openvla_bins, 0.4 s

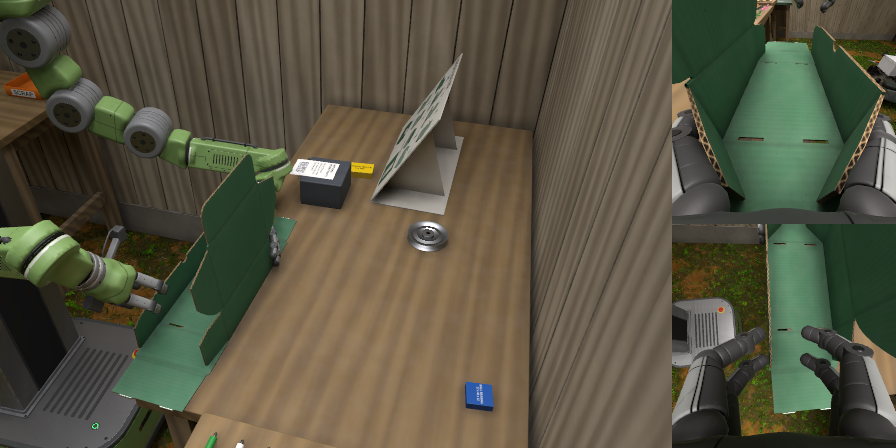R -349 133 1023, 26 36 90, 94 12 -32, 39, tips 18 -28 146, 18 27 146, -18 27 146, -18 -27 147. L -219 66 1271, -26 84 -47, -96 -17 22, 126, tips 19 83 140, 18 -84 139, -18 -83 140, -18 83 140. Base. Camera 1640, 0 -79 -61

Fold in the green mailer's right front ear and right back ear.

135 167 114 186 129 117 89 128 126 128 128 130 128 128 130 128 128 126 128 128 128 128 128 128 128 255 128 128 128 128 128 128 128 128 128 128 128 128 128 128 128
